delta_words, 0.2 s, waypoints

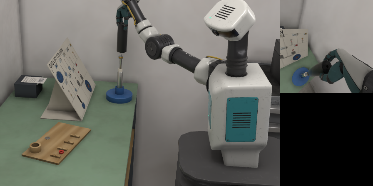R -56 514 1944, 0 100 0, -42 0 91, 41, tips 16 16 124, 24 72 125, 6 73 126, -10 42 56, -22 42 51. Base. Camera 1692, 2 41 91, 100 -5 0

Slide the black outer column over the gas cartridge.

R left 4 down 5 near 13 tipaway 0 close 14t501522496i499490498m500489497r500500500l500500500 B500500500
